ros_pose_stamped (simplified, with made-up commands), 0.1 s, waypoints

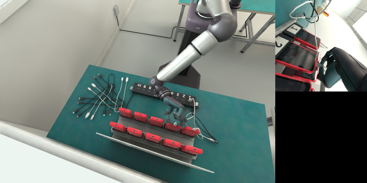R 777 -56 164, 99 9 -8, -8 98 17, 0, tips 16 35 105, 19 56 108, 7 45 63, -10 43 56, -22 42 51. Base. Camera 931 -154 754, -42 -18 -89, -29 95 -6
pose: {position: {x: 0.7773, y: -0.0563, z: 0.1642}, orientation: {x: 0.028, y: 0.735, z: 0.087, w: 0.672}}
gripper: {position: 0.0001}
thumb: {thumb_x: 0.0160, thumb_y: 0.0355, thumb_z: 0.1050}
index: {index_x: 0.0186, index_y: 0.0557, index_z: 0.1083}
middle: {middle_x: 0.0066, middle_y: 0.0454, middle_z: 0.0626}
ring: {ring_x: -0.0102, ring_y: 0.0430, ring_z: 0.0561}
little: {little_x: -0.0220, little_y: 0.0420, little_z: 0.0512}
base: {forward: 0.0000, left: 0.0000, turn_left: 0.000}

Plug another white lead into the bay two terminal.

pose: {position: {x: 0.7770, y: -0.0562, z: 0.1625}, orientation: {x: 0.029, y: 0.738, z: 0.087, w: 0.668}}
gripper: {position: 0.0004}
thumb: {thumb_x: 0.0197, thumb_y: 0.0534, thumb_z: 0.0949}
index: {index_x: 0.0226, index_y: 0.0384, index_z: 0.0966}
middle: {middle_x: 0.0066, middle_y: 0.0445, middle_z: 0.0626}
ring: {ring_x: -0.0103, ring_y: 0.0432, ring_z: 0.0561}
little: {little_x: -0.0216, little_y: 0.0420, little_z: 0.0513}
base: {forward: -0.0003, left: -0.0004, turn_left: 0.000}
